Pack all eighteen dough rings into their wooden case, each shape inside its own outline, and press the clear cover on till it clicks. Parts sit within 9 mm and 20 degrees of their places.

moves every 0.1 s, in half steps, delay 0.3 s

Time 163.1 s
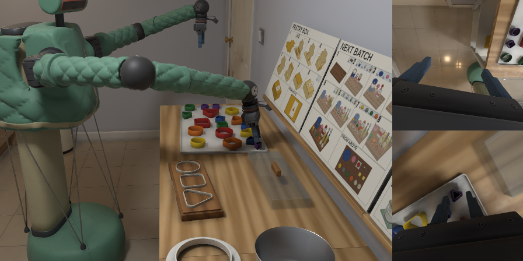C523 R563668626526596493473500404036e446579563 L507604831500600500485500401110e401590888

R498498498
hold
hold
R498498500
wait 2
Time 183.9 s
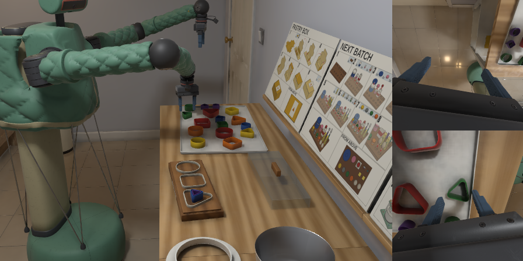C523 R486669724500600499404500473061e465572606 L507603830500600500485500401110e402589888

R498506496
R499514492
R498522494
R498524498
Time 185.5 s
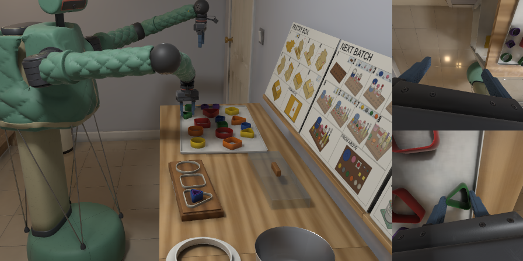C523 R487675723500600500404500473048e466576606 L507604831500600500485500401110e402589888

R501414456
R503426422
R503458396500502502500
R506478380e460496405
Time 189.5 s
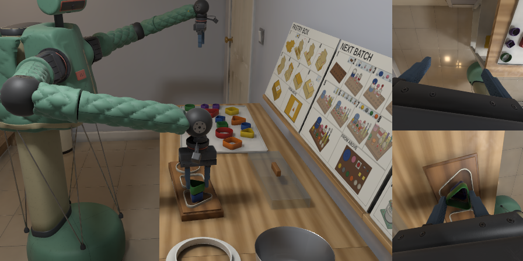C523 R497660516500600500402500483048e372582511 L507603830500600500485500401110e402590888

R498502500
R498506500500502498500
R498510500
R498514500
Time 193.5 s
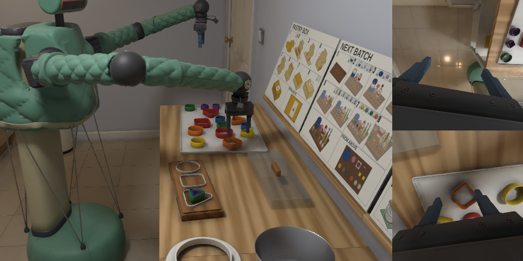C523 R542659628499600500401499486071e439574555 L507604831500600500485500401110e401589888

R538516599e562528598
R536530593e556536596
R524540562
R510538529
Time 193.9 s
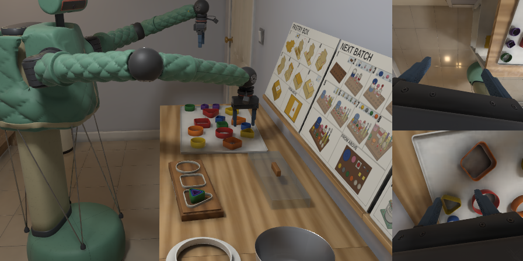C523 R551660650500600499401500486071e451574573 L507604831500600500485500401110e401590888

R500524504
hold
hold
R498496498
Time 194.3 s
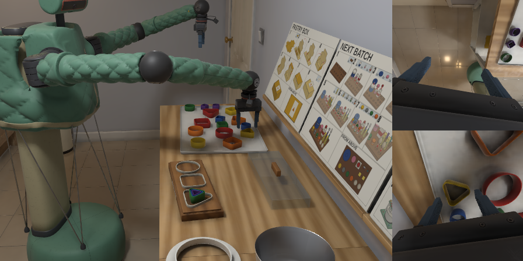C523 R556669661500600499401500486071e459580585 L507604830500600500485500401110e401589888

hold
hold
hold
R498498496
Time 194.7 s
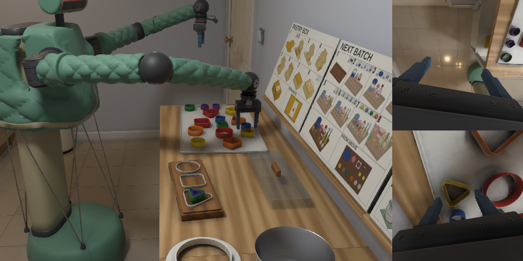C523 R556669661500600500401500486071e459580585 L506603831500600500485500401110e401589888

hold
R496496496
R496496498
hold
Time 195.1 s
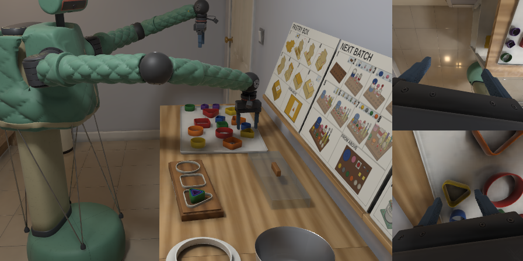C523 R556669661500600500401500486071e459580585 L507603831500600500485500401110e401589888

R498502498
R496510496
R496518496
R496522498
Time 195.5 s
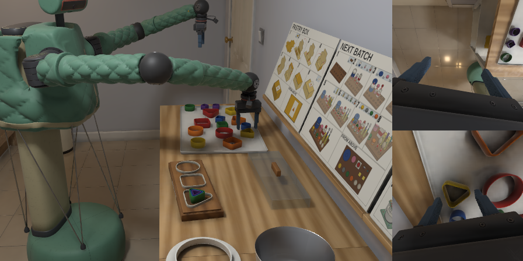C523 R556669661500600500401500486071e459580585 L507603831500600500485500401110e401589888

R498520498
R498514498
R498506498
hold
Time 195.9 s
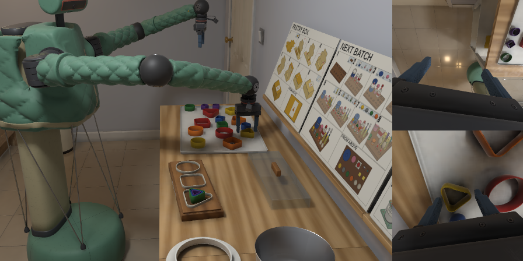C523 R556674660500600500401500486071e459583585 L507603830500600500485500401110e401589888

hold
R498496500500500500478
hold
hold
R496496498
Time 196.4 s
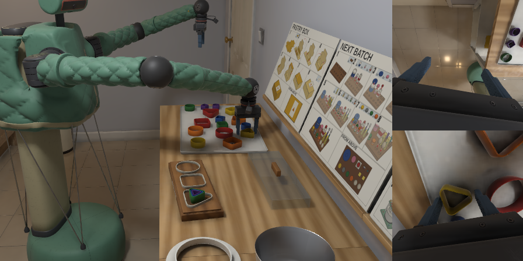C523 R556675660500600500401500486071e459584585 L507603831500600500485500401110e401589888

hold
hold
R498486498
R498466498
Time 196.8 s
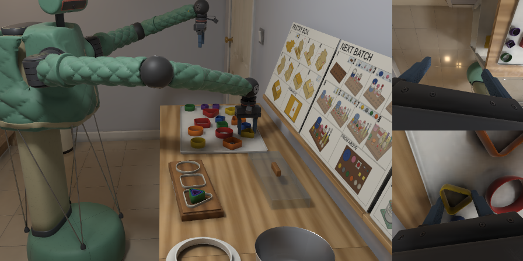C523 R556675661500600500401500486058e459583585 L507604831500600500485500401110e401589888

R495440488500502500500
R486418471500506500500
R474416442502512500500e476462462
R462442415502516500500e466470444
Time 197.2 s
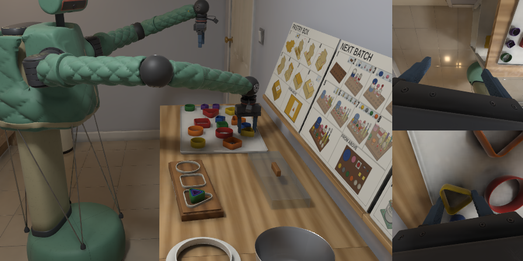C523 R556671660500600500401500486058e458580584 L507604831500600500485500401110e401589888

R455468395500520500500
R453486391500522502500
R453496393500522502500
R453498393500522502500e450500435
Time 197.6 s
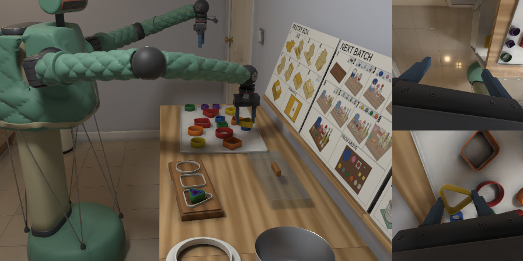C523 R550657647501600500400501496058e449572569 L506603830500600500485500401110e401589888

R453498393500522500500e450500439
R451494389500522500500e446500438
R451498391500522500500
R453496389500522500500
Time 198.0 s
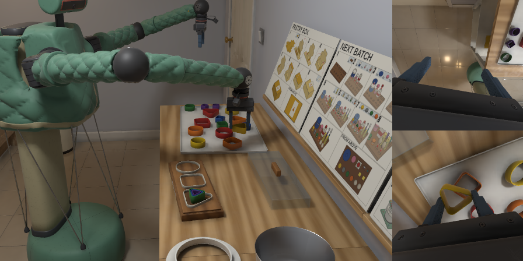C523 R540657625500600500401500512058e436570553 L507603830500600500485500401110e401589888

R453498389500522500500
R451498391500522502500e441506450
R451498391500522502500e445504456
R451498391500522500500
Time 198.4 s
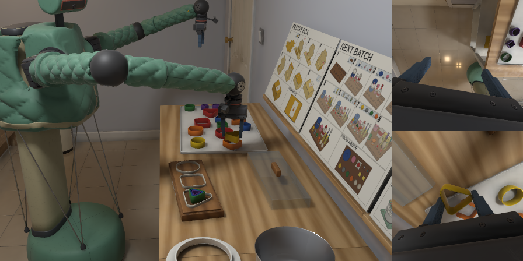C523 R531656602500600500404500528058e421571538 L506603830500600500485500401110e401590888

R453498391500522500500
R453498389500522500500
R453498389500522500500e444510466
R451498391498522500500
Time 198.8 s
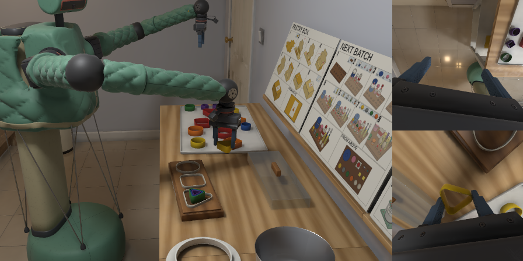C523 R521657579500600500409500542058e406572527 L507604831500600500485500401110e401590888

R451496391498522500500
R453498391500522500500
R453498391500522502500e449516477
R453500391500522502500e453510481
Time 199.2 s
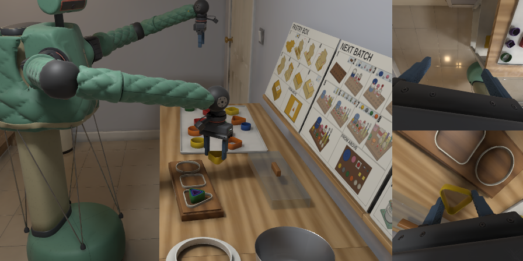C523 R513657559500600500416500555058e394574521 L507603830500600500485500401110e401590888

R453500393500522500500e455508483
R453502393500520500500
R458508407498518500500
R472520440498512500500
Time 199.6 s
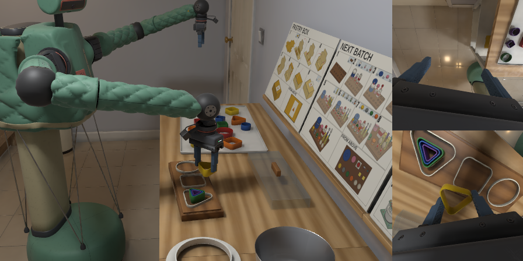C523 R502657534499600500428499569058e377578513 L506603830500600500485500401110e401590888

R486520469498506500500
hold
hold
hold
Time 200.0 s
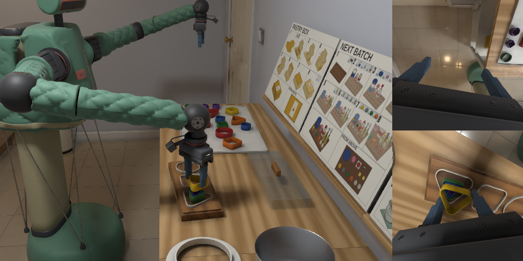C523 R495659518500600500435500576058e371580511 L506603830500600500485500401110e401590888

hold
hold
hold
R498496502
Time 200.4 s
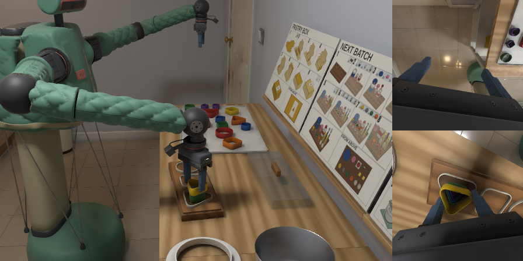C523 R495661516500600499436500577058e370581511 L507603830500600500485500401110e402590888

R498496504
hold
hold
hold
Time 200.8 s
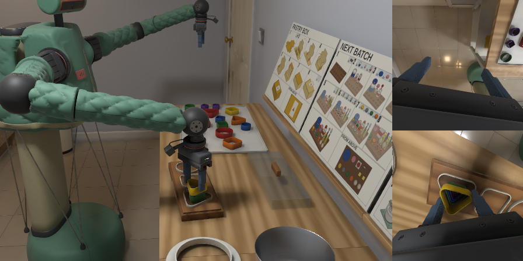C523 R495660517500600500436500577058e370581511 L507603830500600500485500401110e401590888

R498502498
R496506498
R496510500
R498514500
R498520500
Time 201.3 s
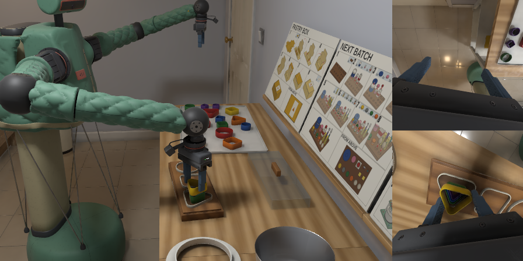C523 R495661517500600500436500577058e370581511 L506603830500600500485500401110e401590888

R498522500
R498522500
R498518500
R498512500
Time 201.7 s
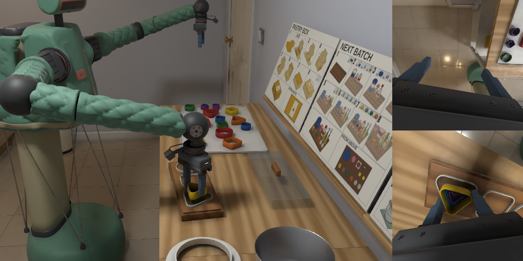C523 R495665517500600500436500577058e371582511 L506603830500600500485500401110e401590888

R498504500500500500510
R498500500500500500508
hold
hold
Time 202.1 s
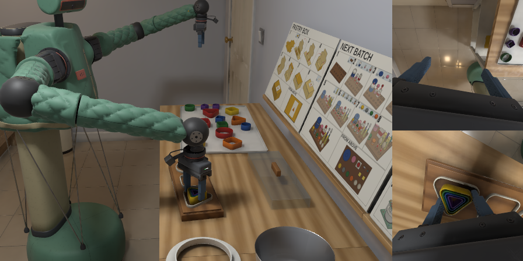C523 R495669517500600500436500577058e372583511 L506603830500600500485500401110e401590888

R498494500
R498476502e512486505
R499458508
R509450543500496500500
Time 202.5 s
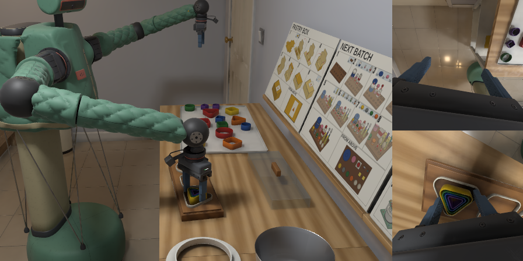C523 R495669517500600500436500577066e372583511 L507603830500600500485500401110e401590888

R521460580500492500515
R531474604500490500500
R533486612500490500500e563484522
R533494612502490500500e568480527
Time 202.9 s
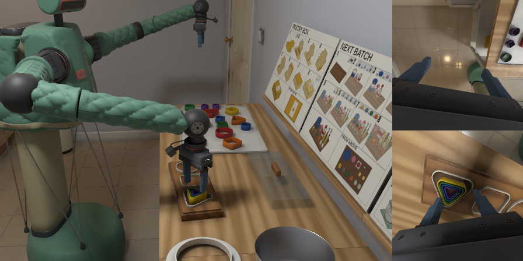C523 R496662522500600500434500576066e372581511 L506603830500600500485500401110e401589888

R533496612502488500500e570484529
R531498612500488500500e572488531
R529498610500488500500e576486535
R531496608500490500500
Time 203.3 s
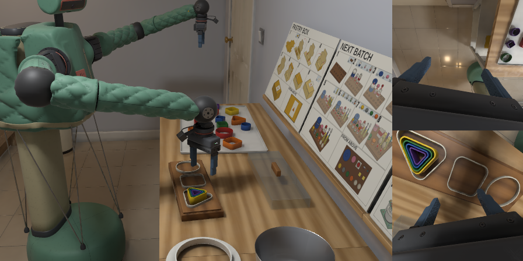C523 R504659545500600500429500571081e381577515 L507604830500600500485500401110e402589888

R533496610502490500500
R533498612502488498500
R531498608500488498500e577488547
R531498608500490500500e583490554
